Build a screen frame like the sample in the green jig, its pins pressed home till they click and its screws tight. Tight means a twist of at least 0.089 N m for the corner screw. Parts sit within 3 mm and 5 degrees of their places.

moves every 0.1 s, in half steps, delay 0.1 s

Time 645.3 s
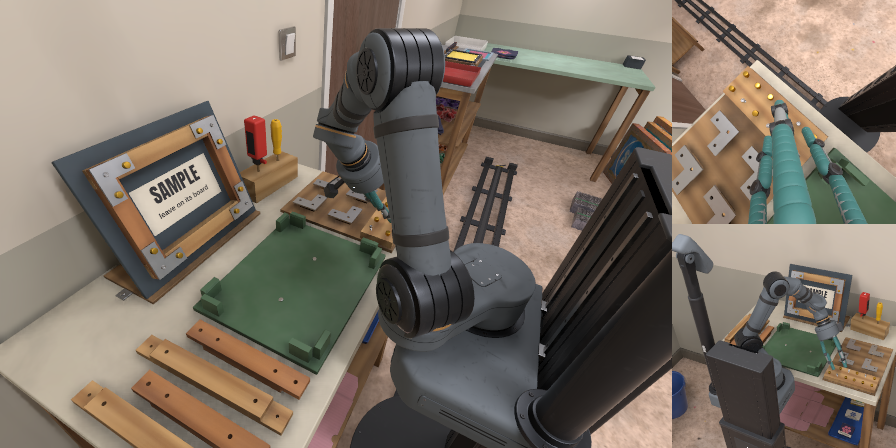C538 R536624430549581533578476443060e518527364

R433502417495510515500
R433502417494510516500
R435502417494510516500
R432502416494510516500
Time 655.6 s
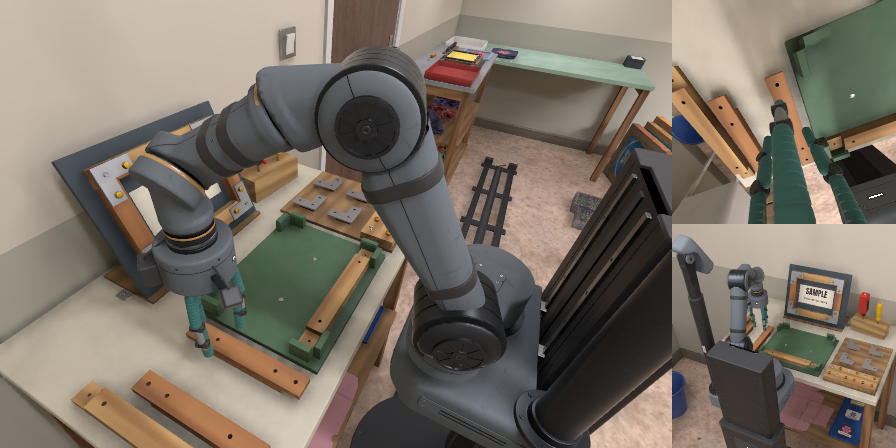C538 R452625337500600501506499600061e505527327

R428502452499462503500
R425502451499464503500
R424502447498464501500
R419502445498462501500
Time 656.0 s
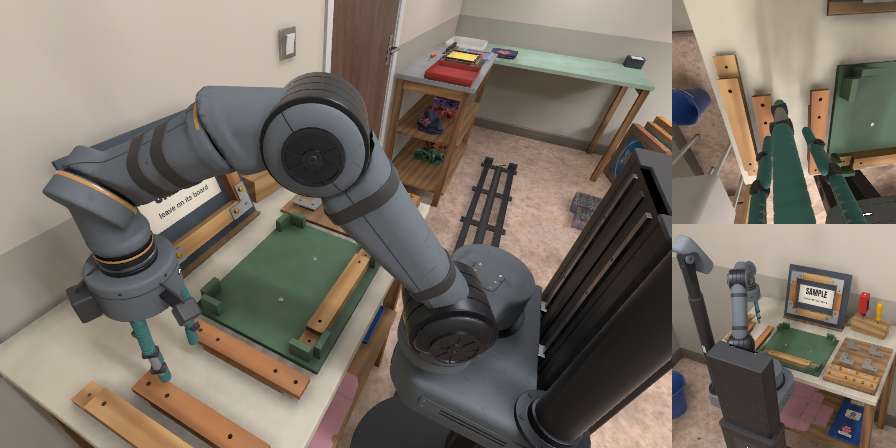C538 R437625326500600501477500597061e492533324

R419510445499464503500
R424518447499470503500
R443528463499478503500
R466534480499486503500
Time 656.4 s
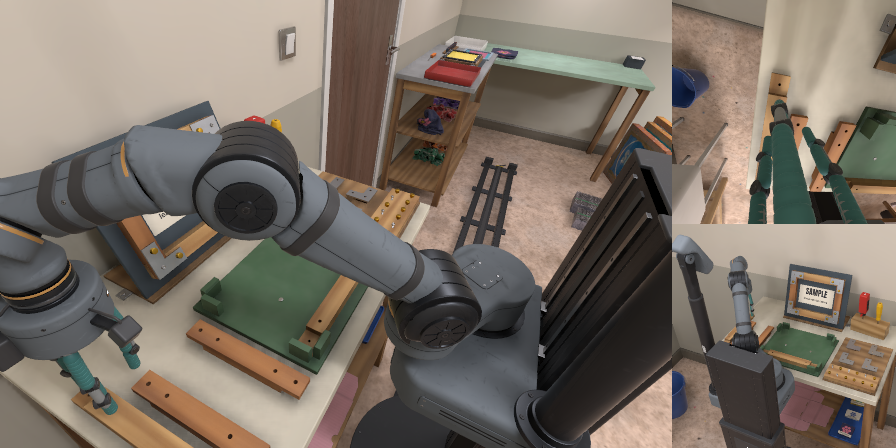C538 R420627314501600501452500588061e477545321

R485526491497494503500
R497516497
hold
R498502501500500500500
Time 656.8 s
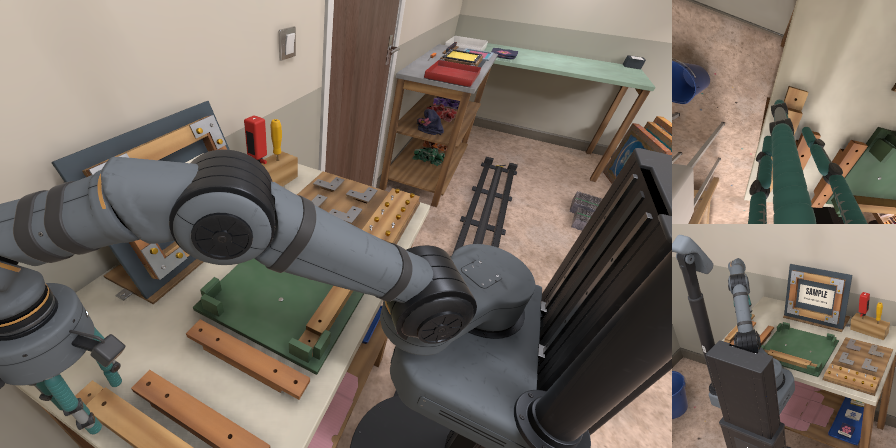C538 R415633311500600500446500584061e473550320

R498502501
hold
hold
hold
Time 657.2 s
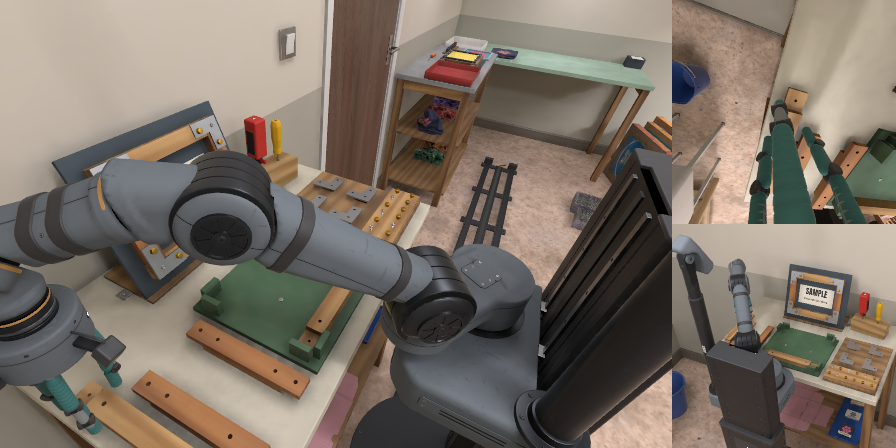C538 R415633311500600500446500584061e472550320

R499520503
R501538502
R518536492500498500500e514502486
R539524479
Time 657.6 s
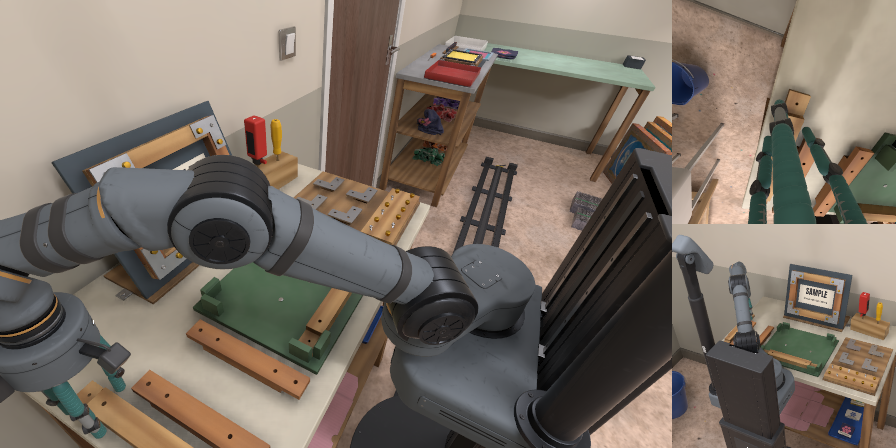C538 R415638311500600500446500584061e472552320

R560510468
R568502465
R556498472
R538498482500500500485
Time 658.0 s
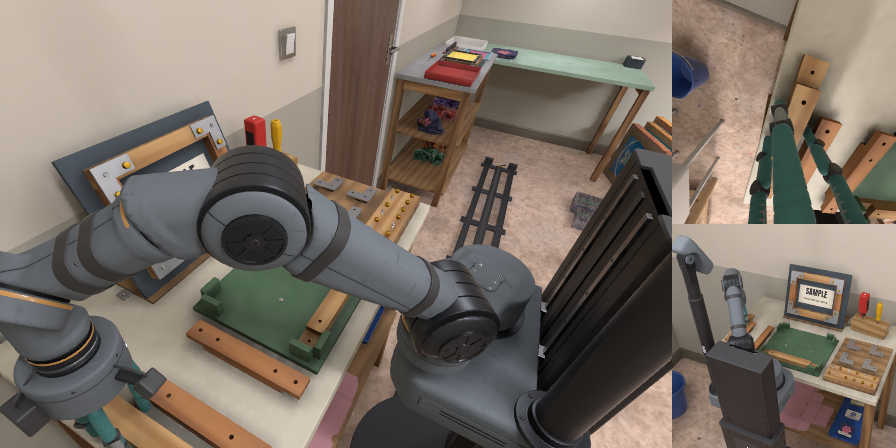C538 R428641305499600500445500584061e481546314

R518500492
hold
hold
hold
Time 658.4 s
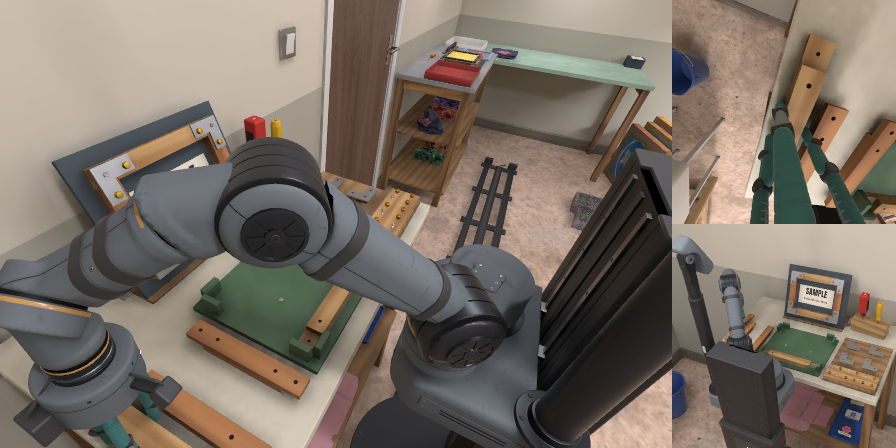C538 R432640303499600500445500584052e485542312

R500480500
R499458503500500500493
R502436516500506500504
R510426535499514498500
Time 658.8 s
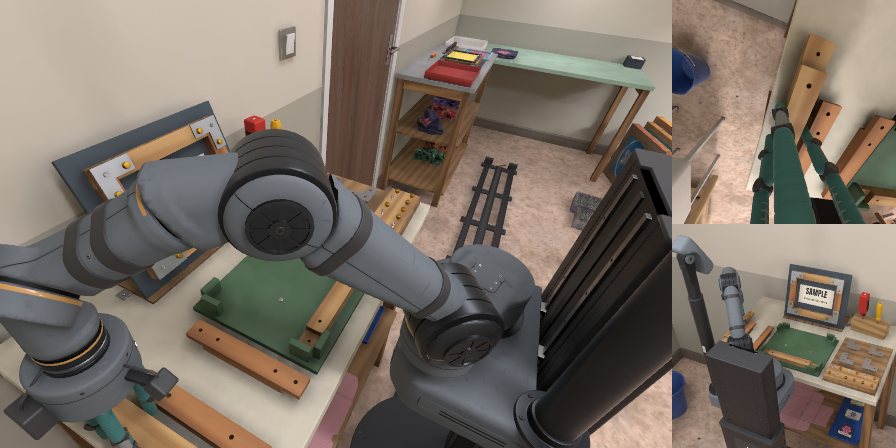C538 R432634304499600500446500584052e486541313

R522440569499526498500
R532462603502540499500
R539482618499550498500e533476549
R539492620499556498500
